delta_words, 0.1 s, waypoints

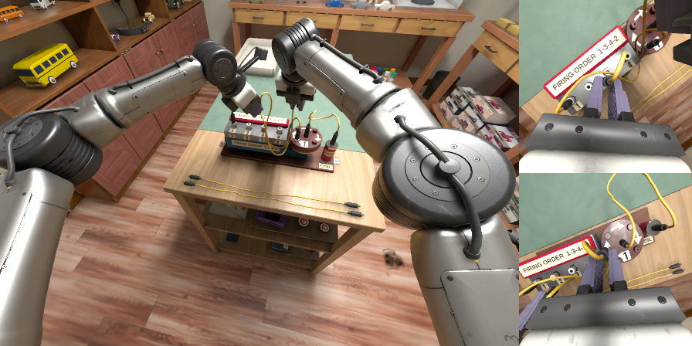R 109 311 484, 22 91 34, 92 -7 -40, 12. L -15 326 478, 46 84 31, 52 3 -85, 12. Camera 532, 0 80 60, 100 0 0

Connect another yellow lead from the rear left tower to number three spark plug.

R right 14 down 62 away 11 tipaway 4 cw 3 tipleft 1 close 12 L right 15 down 34 away 3 tipaway 1 ccw 2 tipright 4 close 12
